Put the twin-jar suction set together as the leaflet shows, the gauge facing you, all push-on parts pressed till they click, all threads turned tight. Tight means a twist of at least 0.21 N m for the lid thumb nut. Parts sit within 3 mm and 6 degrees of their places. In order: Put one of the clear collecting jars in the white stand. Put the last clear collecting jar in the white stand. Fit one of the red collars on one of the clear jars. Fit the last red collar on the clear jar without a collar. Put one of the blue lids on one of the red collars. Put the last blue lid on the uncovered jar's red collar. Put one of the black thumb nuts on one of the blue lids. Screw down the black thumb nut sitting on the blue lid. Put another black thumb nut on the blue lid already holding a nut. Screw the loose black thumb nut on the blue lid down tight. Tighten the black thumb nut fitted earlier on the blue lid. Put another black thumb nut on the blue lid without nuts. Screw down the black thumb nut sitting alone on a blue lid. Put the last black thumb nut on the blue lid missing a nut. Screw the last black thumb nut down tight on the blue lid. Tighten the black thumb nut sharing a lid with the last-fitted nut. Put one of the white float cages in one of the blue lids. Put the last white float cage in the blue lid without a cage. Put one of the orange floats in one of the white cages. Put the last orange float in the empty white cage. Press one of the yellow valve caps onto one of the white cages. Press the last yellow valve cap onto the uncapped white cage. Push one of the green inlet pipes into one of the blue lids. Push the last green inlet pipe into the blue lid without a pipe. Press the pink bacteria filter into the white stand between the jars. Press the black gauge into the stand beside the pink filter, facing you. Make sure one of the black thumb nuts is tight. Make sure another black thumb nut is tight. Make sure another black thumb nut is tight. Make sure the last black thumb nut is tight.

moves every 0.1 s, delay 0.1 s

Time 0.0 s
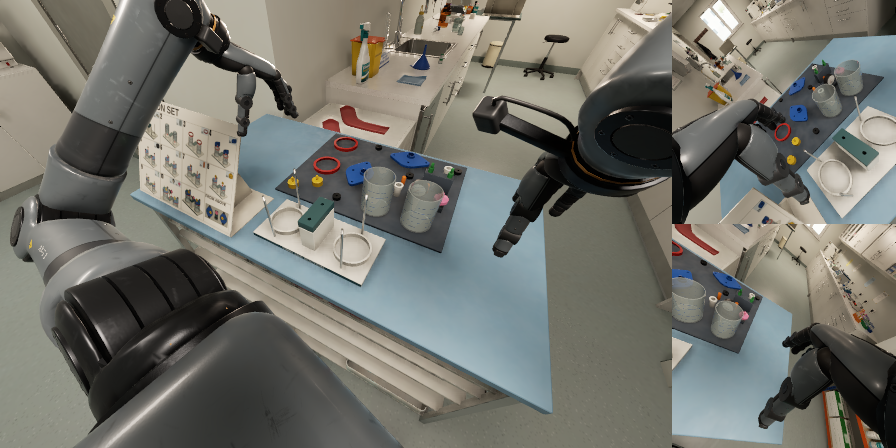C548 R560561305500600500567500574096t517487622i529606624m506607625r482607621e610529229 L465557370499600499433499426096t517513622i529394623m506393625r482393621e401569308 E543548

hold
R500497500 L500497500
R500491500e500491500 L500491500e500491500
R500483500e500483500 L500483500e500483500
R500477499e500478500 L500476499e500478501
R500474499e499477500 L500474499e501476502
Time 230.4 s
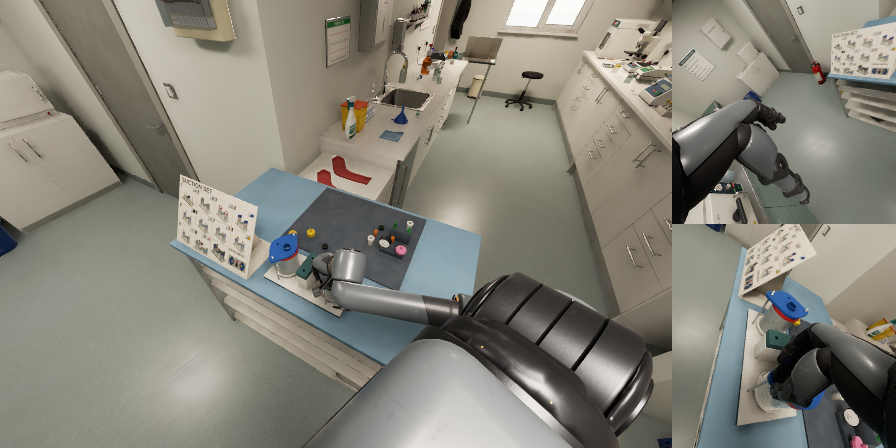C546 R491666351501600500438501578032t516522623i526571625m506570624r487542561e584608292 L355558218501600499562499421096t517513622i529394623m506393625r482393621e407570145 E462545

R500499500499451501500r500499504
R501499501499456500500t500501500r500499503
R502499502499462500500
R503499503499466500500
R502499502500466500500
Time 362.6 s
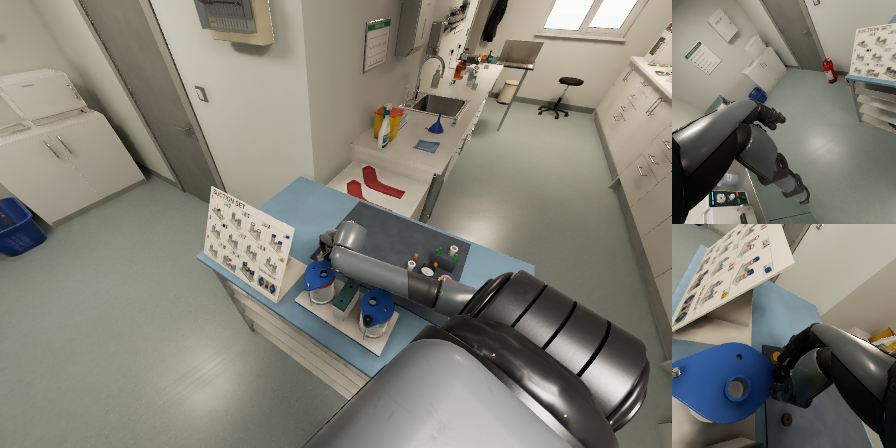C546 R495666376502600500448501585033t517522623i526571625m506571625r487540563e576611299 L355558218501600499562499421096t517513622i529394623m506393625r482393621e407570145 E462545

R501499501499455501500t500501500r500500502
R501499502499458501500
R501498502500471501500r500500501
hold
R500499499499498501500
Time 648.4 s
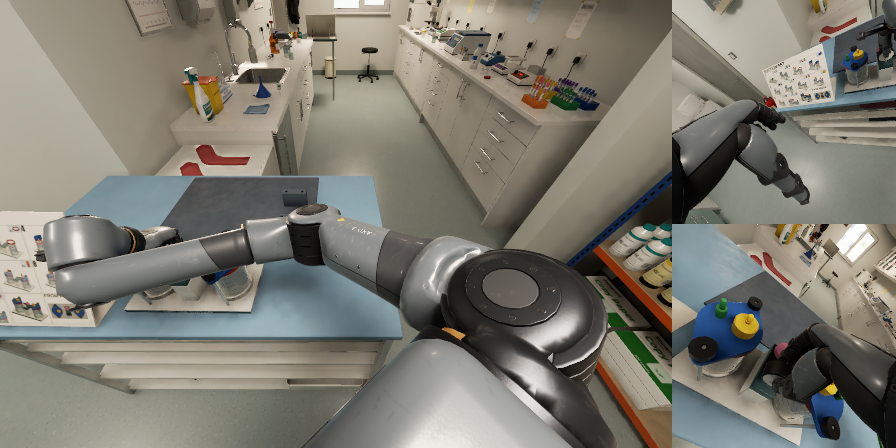C546 R401619334499600499502501600016t517530623i525561624m506563624r486543556e491579321 L355559218500600499562499421096t517513622i529394623m506393625r482393621e407570145 E462545

R499517501500500499500e500497502
R499519501i499486495m500488495e500499501
hold
R499518501
hold
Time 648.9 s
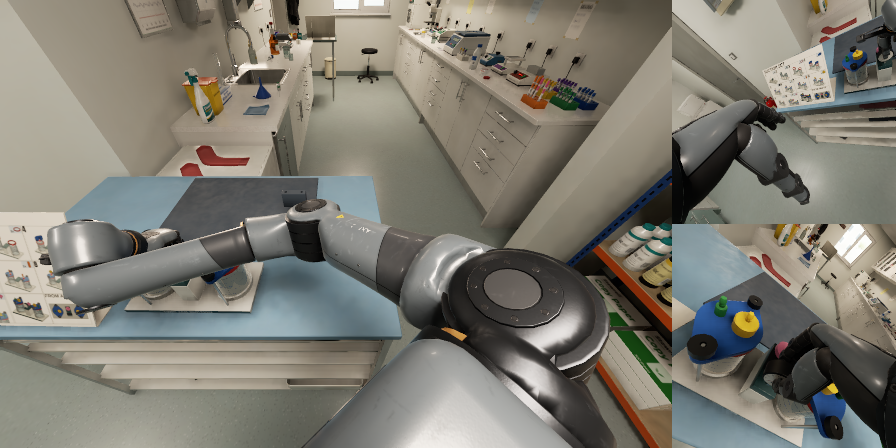C545 R400620335499600500502500600016t516529623i525561624m506563623r486543556e490577323 L355559218500600500562500421096t517513622i529394623m506393625r482393621e406571145 E462545

hold
R499510500
R499504501
R499500501
R500496500t504527490m500489496
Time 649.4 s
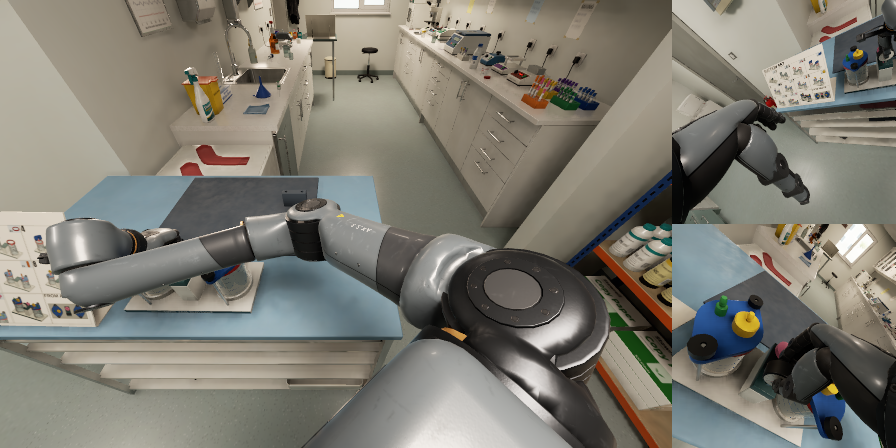C546 R401620334500600499502501600016t516529623i525561624m506562623r486543556e491576322 L355559218500600499562499421096t517513622i529394623m506393625r482393621e407570145 E462545

R500496500
hold
R500496500
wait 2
R499498500500502500500
R499499500500503500500
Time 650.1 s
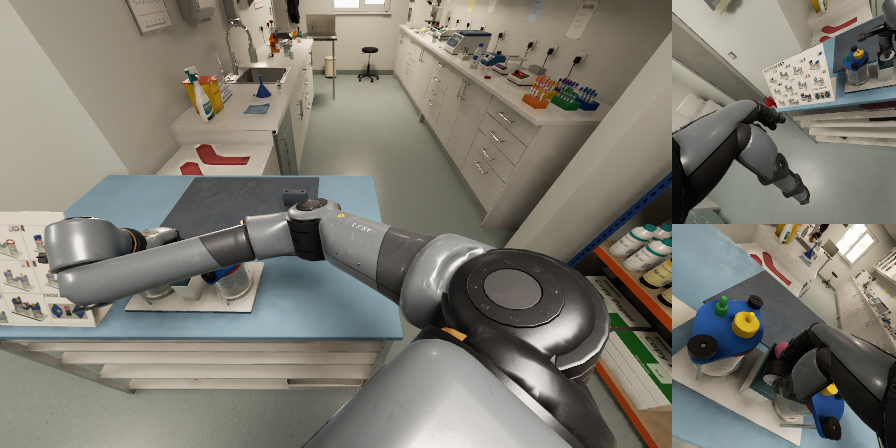C546 R401620334500600499502501600016t516529623i525561624m506563624r486543556e492576322 L355559218501600499562499421096t517513622i529394623m506393625r482393621e407570144 E462545

R500500500500504500500
R500500500500504500500
R500499500500504500500e497496499
R500499500500504500500m500488495e496493500
Re498494501
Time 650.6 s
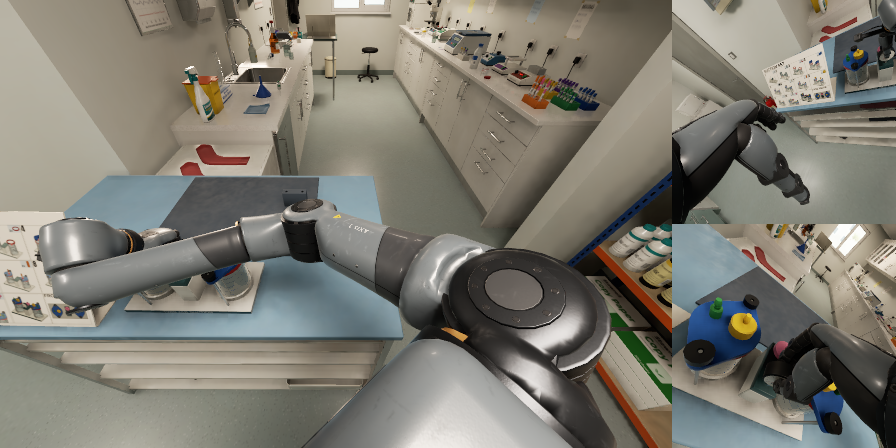C546 R401620334500600500509500600016t514529623i525560624m506563624r486543556e490576321 L355559218501600499562499421096t517513622i529394623m506393625r482393621e407570144 E462545

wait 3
Rt503514496i499494498m500493497
Rt500501500i500499500m500499500
Rt500499500i500501500m500501500
R500500500t500499500i500502500m500502500
Rt500499500i500502500m500502500
Rt500498500i500503500m500503500
Rt502494500i501508500m500507500r500499504
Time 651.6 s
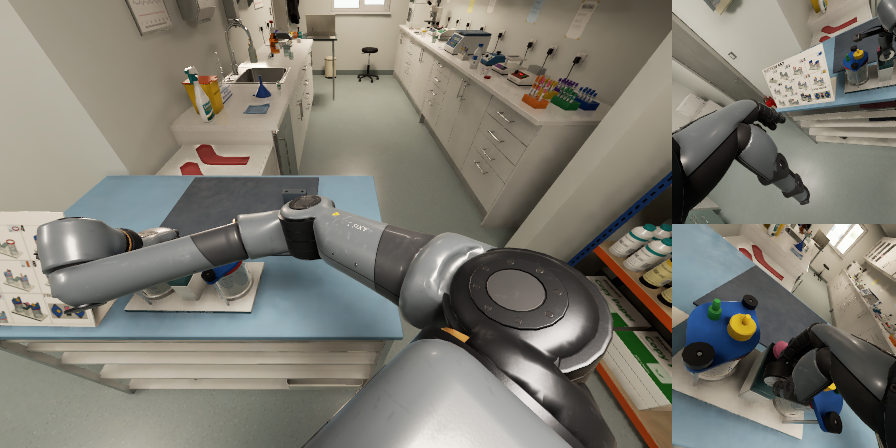C546 R401620334500600500510500599021t514526623i525562624m506566624r486543556e489574321 L355559218501600499562499421096t517513622i529394623m506393625r482393621e407570144 E462545

Rt502495500i501508500m500505500r500499505
Rt502497500r500499505
Ri500503500r500499505
Rt501500500m500501500r500499505
Rr500499504
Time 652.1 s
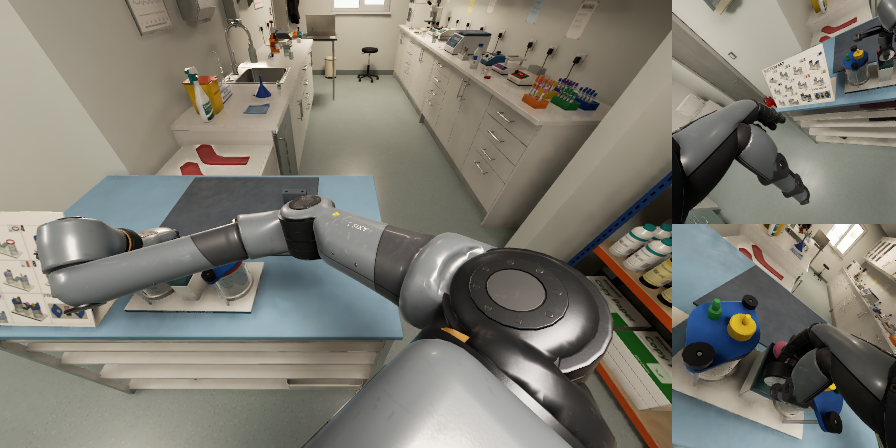C546 R401620334500600499510501599033t516521623i526571624m506571624r487541562e489574321 L355559218501600499562499421096t517513622i529394623m506393625r482393621e407570144 E462545

R500499500
hold
R501493500r500500501
R501484500
R500477500
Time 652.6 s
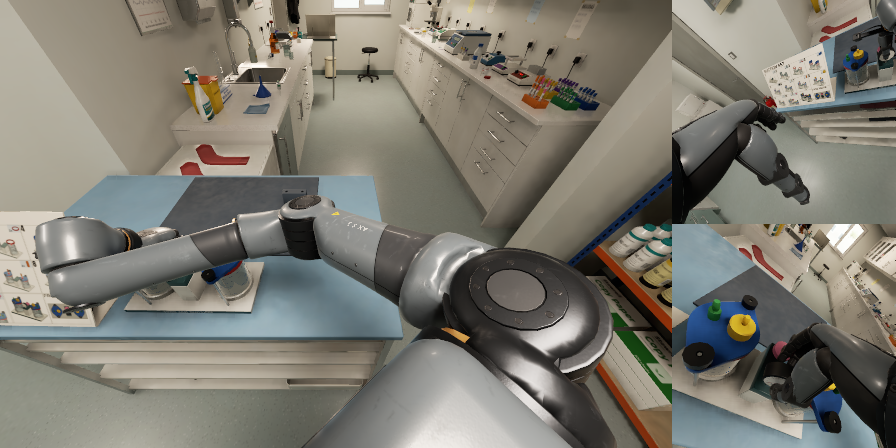C546 R401618334500600499510501599034t516521623i526572624m506572624r487540566e489574321 L355559218501600499562499421096t517513622i529394623m506393625r482393621e407570144 E462545

R500475500
R500476500
R501480500
R500486500
R500493501
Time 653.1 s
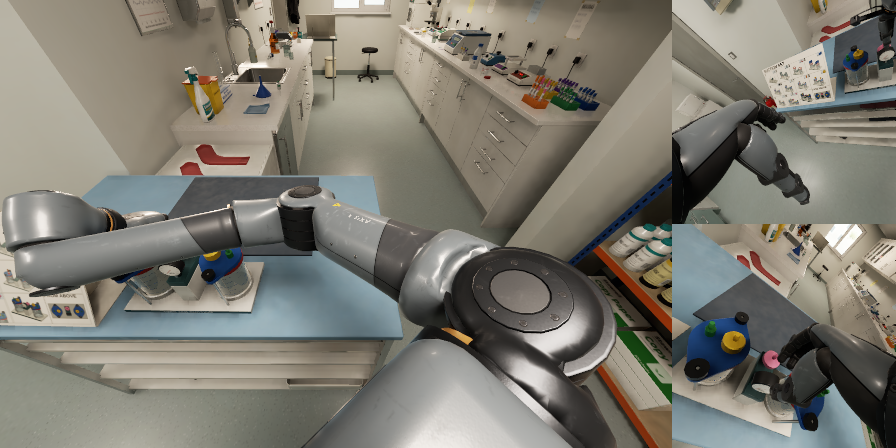C546 R401606334500600499510501599034t516521623i526572624m506572624r487540567e488569322 L355559218501600499562499421096t517513622i529394623m506393625r482393621e407570145 E462545

hold
hold
hold
R510499507500492500500t500499500i500502500m500502500
R520497516500482500500
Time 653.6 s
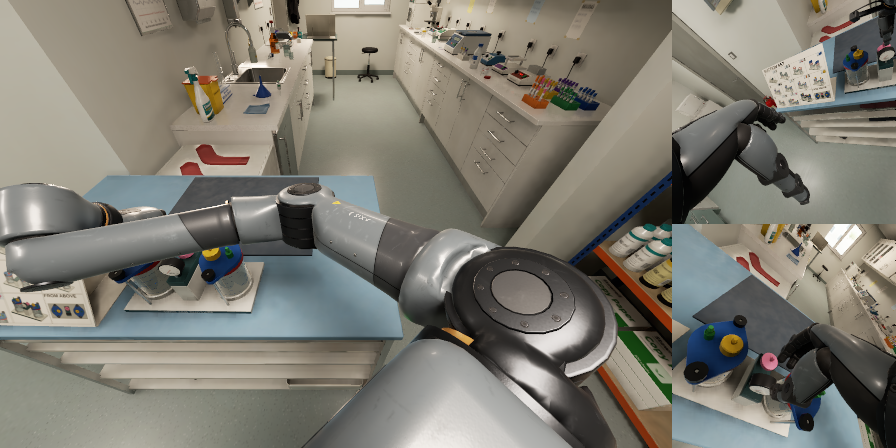C546 R401604335500600499509500600034t516521623i526572624m506572624r487540567e488569322 L355559218501600499562499421096t517513622i529394623m506393625r482393621e407570145 E462545

R528496523500476500500i500502500e548500533
R532496526500473500500
R533498527500471500500
R532500527500471500500
R530503526500471500500
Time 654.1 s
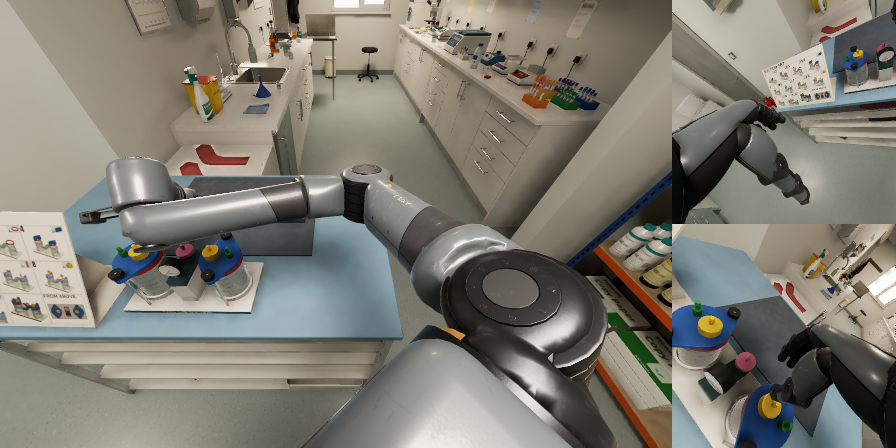C546 R417603347500600500461500592037t516520623i526574624m506574624r487540567e513569337 L355559218501600499562499421096t517513622i529394623m506393625r482393621e407570144 E462545

R528507523500473500500
R521512517500479500500
R511515510499486500500
R503510503499493500500
R500504501
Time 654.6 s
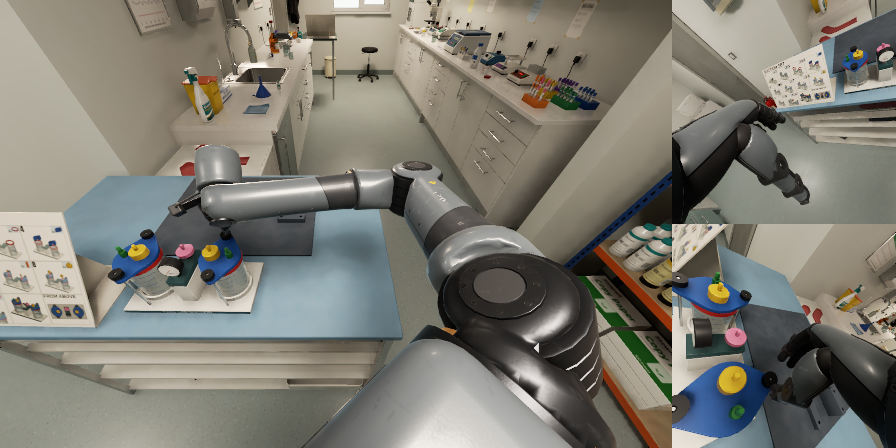C546 R428608357500600500429500570037t516520623i526574624m506574624r487540567e535570341 L355558218501600499562499421096t517513622i529394623m506393625r482393621e407570144 E462545

hold
hold
hold
Re499511497
Re496526492
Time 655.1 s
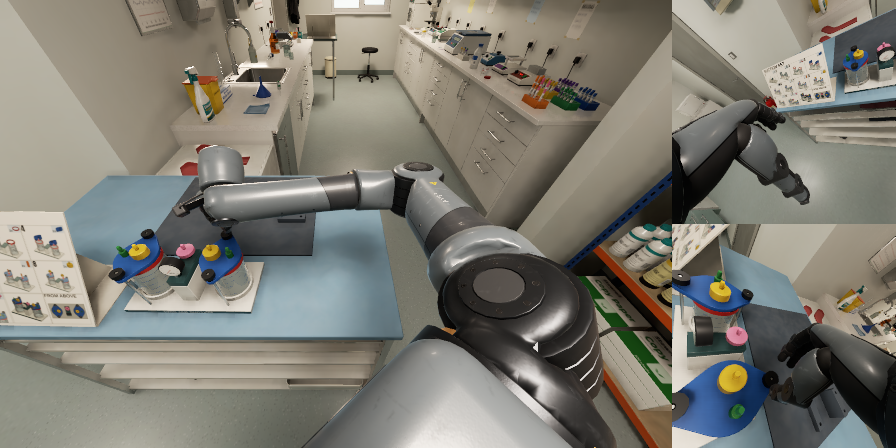C546 R428609357500600500428500570037t516520623i526574624m506574624r487540567e536570341 L355559218501600499562499421096t517513622i529394623m506393625r482393621e407570144 E462545

R500501499e493534488
Re491535486
Re489534484
Re489529484
hold
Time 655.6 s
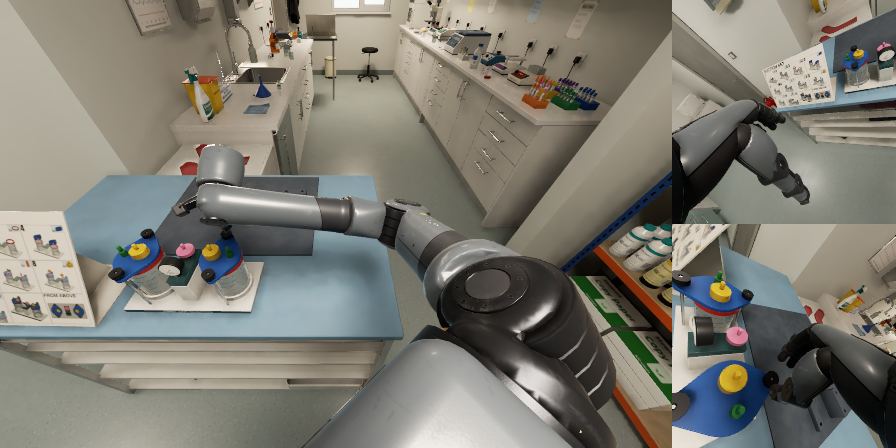C546 R428608357500600500429500570037t516520623i526574624m506574624r487540567e533587335 L355558218501600499562499421096t517513622i529394623m506393625r482393621e407570144 E462545

hold
hold
R500506500i500499500m500499500
R501512501t501504500r500500499
R501515501t501500500r500499500
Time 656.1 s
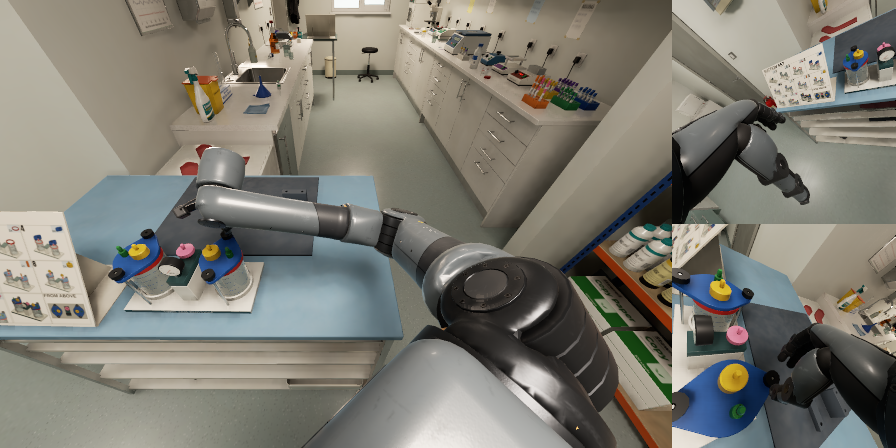C546 R428610357500600500429500570037t516520623i526573624m506574624r487540567e531591333 L355559218501600499562499421096t517513622i529394623m506393625r482393621e407570144 E462545

R500514500500499500500t501504500i500499500m500499500r500500499
R500512500t500498500i500500501r500500501
R500510500
R500506500
Rt500499500i500500499m500501500
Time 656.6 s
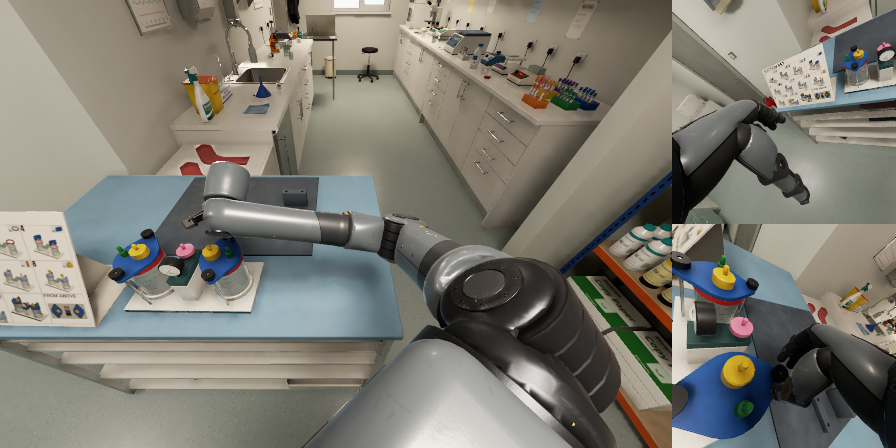C546 R428617357500600500428500569035t517521623i526573625m506572624r487540567e533593331 L355559218501600499562499421096t517513622i529394623m506393625r482393621e407570144 E462545

R500500500
hold
Rt500502500i500497500m500498500
Rt500504500m500496500
R500500500501501500500i500496500
Rt500504500i500496500m500496500
R500500499500501500500t500503500i500496500m500496500
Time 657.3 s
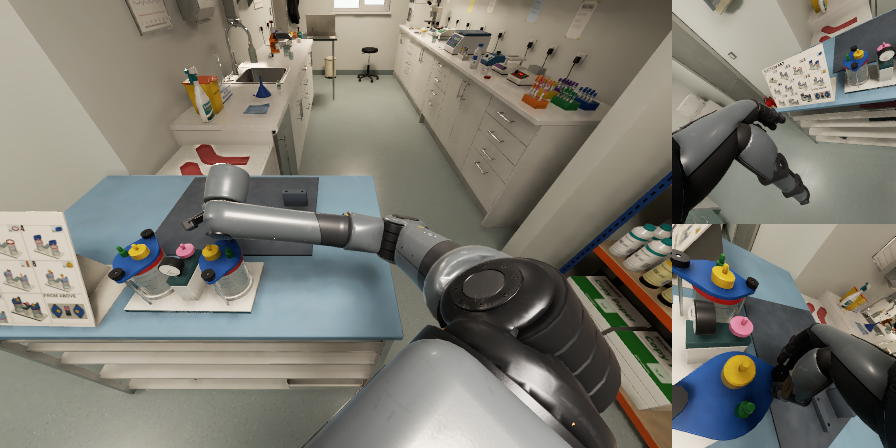C546 R428617357500600501429499570029t517524623i526569624m506570624r487540567e533593331 L355559218501600499562499421096t517513622i529394623m506393625r482393621e407570144 E462545

Rt500503500i500496500m500496500
R500500500500501500500t500503500i500496500m500496500
R500500500500502500500t500503500i500501500m500496500
R500500500500503500500t500499500i500501500m500496500
R500500500500506500500m500499500
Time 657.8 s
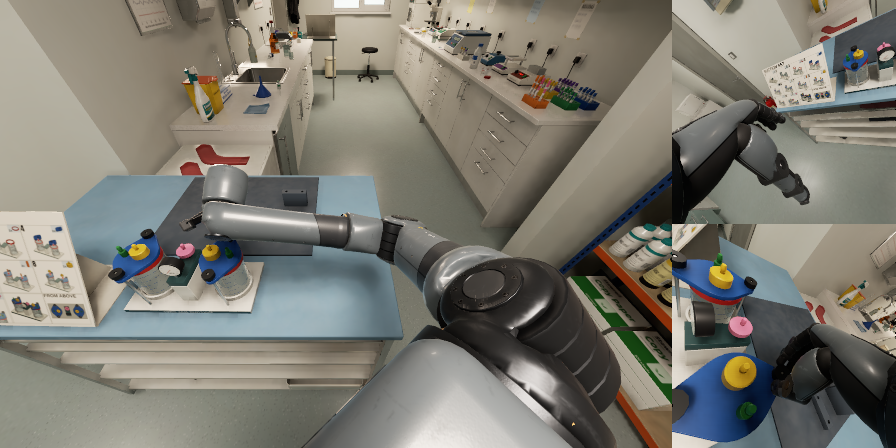C546 R428617357500600500431500572022t517527623i525566625m506564624r487540567e532594331 L355559218501600499562499421096t517513622i529394623m506393625r482393621e407570144 E462545

R500500500500510500500t501511497i499493498m500496498r500500498
R500500500500512500500t502521494i499489497m500492496r500500497
R500500500500513500500t501515496i499492498m500494497
R500499500500513500500t503516495i499492498m500493497r500500497
R500499500500513500500t504519495i499491498m500491497r500500497
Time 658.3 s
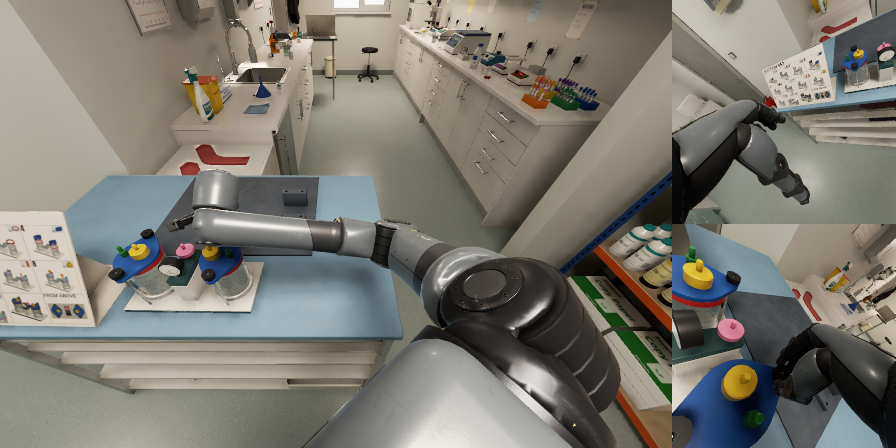C546 R428617357500600500446500584019t515528623i525564624m506563624r487540564e529595329 L355559218501600499562499421096t517513622i529394623m506393625r482393621e407570145 E462545

R500499501500513500500t506523493i499490497m500489496r500500497
R500499501500513500500t507526491i499489496m500488495r500500497
R501500501501513500500t508529489i499488496m500486494r500500497
R501500501501512500500t509531488i499488496m500485493
R501499501500509500500r500501497
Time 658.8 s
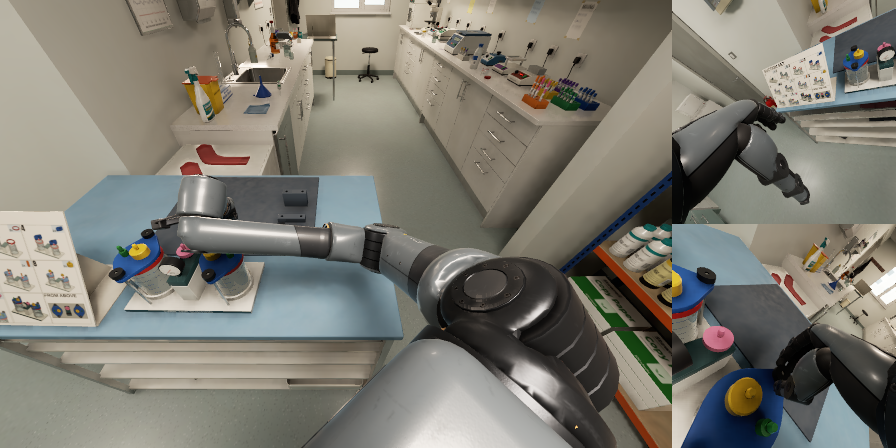C546 R428617357500600501467499594018t513528623i525563624m506564624r487540560e524596328 L355559218501600499562499421096t517513622i529394623m506393625r482393621e407570145 E462545

R501500500500498500500
hold
Rt510531488r500501499
hold
hold
R501500501499504500500
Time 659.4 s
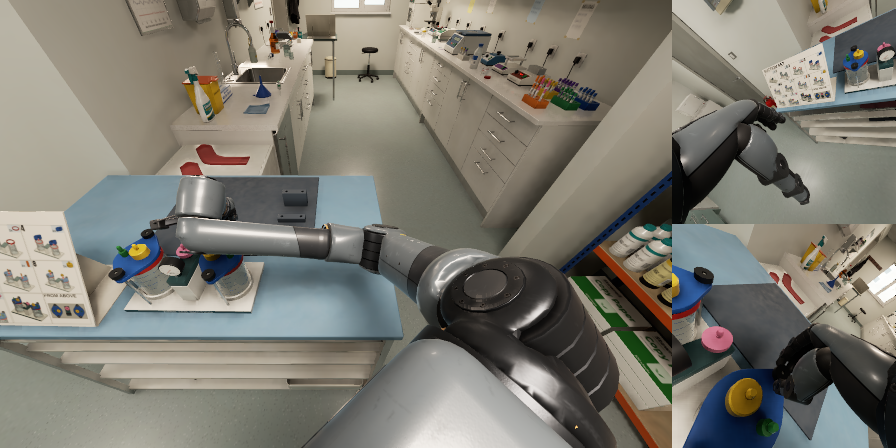C546 R428617357500600501467499594018t514528623i525563624m506564624r487542557e523596327 L355559218501600499562499421096t517513622i529394623m506393625r482393621e407570145 E462545

R501499502499508500500
R501499502500508500500
R501500502500507500500
R502500501500506499500
R502499501500505499500
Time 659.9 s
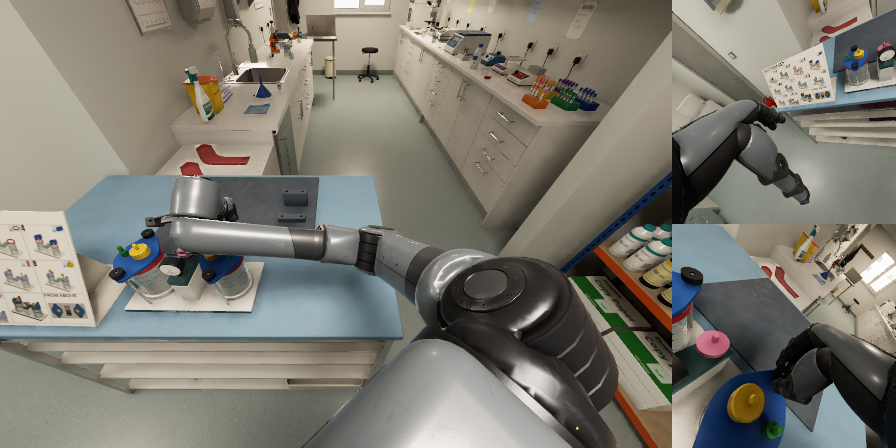C546 R428617357499600500476500597018t516529623i525562624m506564624r487542557e521597327 L355559218501600499562499421096t517513622i529394623m506393625r482393621e407570145 E462545

R502499502500504500500
hold
hold
R502500501500504500500
R502500501500508500500
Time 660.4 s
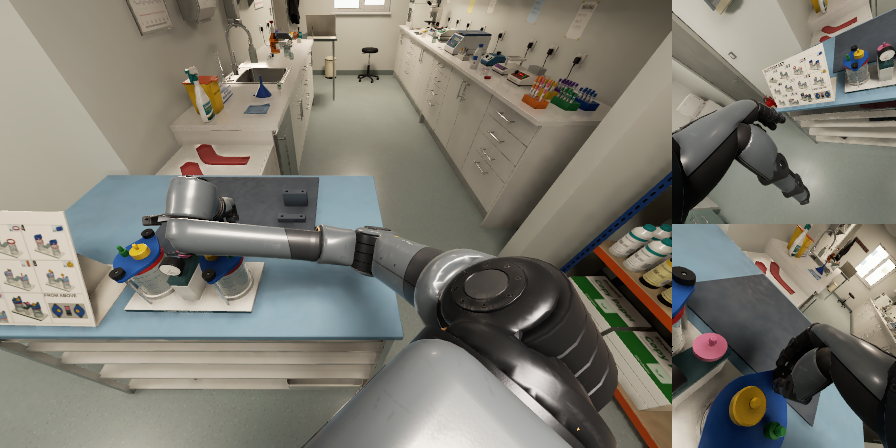C546 R428617357500600500481500598018t516529623i525562624m506564624r487542557e519596326 L355559218501600499562499421096t517513622i529394623m506393625r482393621e407570145 E462545

R502499501500510500500
R502499501500509500500t509530488r500501500
R502499501500506500500
hold
hold
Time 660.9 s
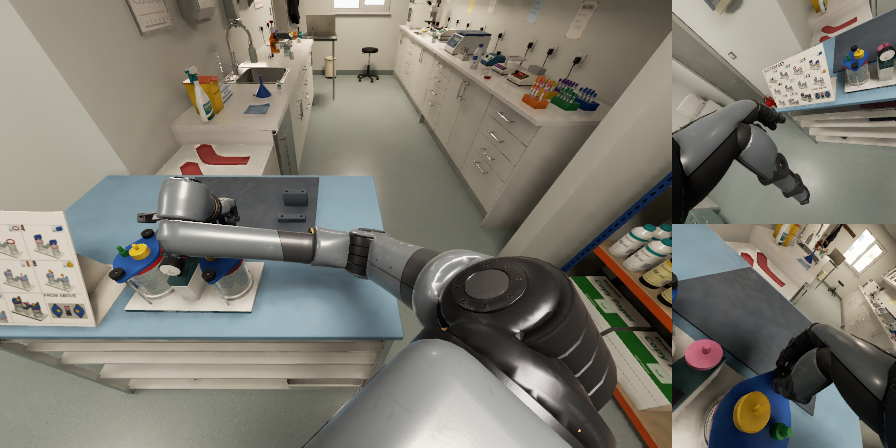C546 R428617357500600500493500600018t517529623i525562624m506564624r486543557e516597325 L356559218501600499562499421096t517513622i529394623m506393625r482393621e407570145 E462545

R501500500500500500500
hold
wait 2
Rt503518494i499493498m500490496
R501499501t501503500i500499500m500498500
Rt500499500i500501500m500501500
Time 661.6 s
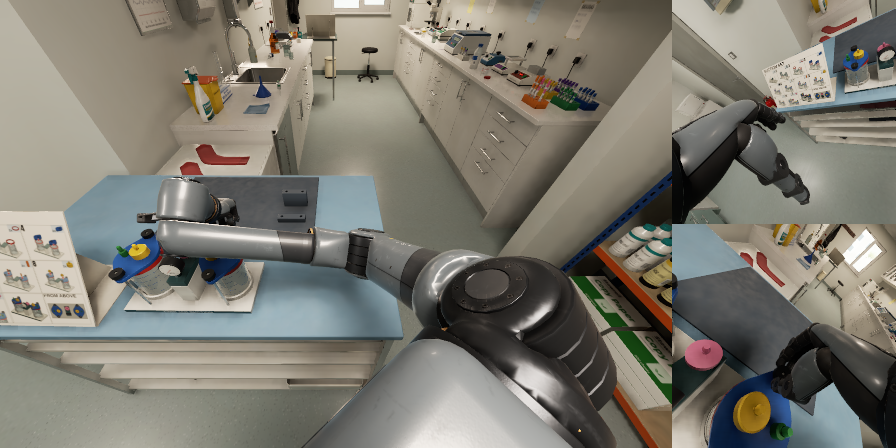C546 R427617357500600500493500600018t518529623i525562624m506564624r486543557e516597325 L355559218501600499562499421096t517513622i529394623m506393625r482393621e407570145 E462545

Rt501499500i500502500m500502500
Rt501499500i500502500m500502500
R500497500t501499500i500503500m500503500
R500489499500497500500t500494500i501508500m500507500r500499503
R500480498500492500500t499493499i501509500m500507500r500499505
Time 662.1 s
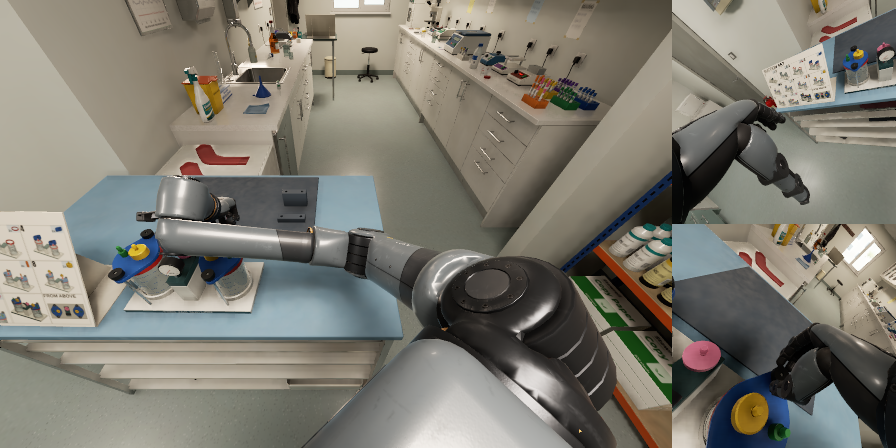C546 R427616357500600500493500600025t518525624i525566624m506567625r486543557e515596325 L355559218501600499562499421096t517513622i529394623m506393625r482393621e407570144 E462545

R500479493500484500500t499495500r500499505
R500482488500477500500t499498500r500499505
R500486484500473500500m500501500r500499504
R501489482500472500500r500499504
R501491480499472500500r500499503e518498506
